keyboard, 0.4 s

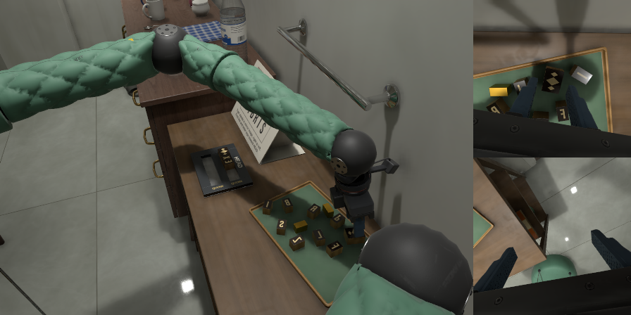R 129 493 176, 0 100 0, 0 0 -100, 110. L 221 650 538, 17 99 2, 8 1 -100, 43. Camera 711, -4 64 77, 100 7 0

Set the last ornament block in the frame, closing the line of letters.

L> d1 f21 s1
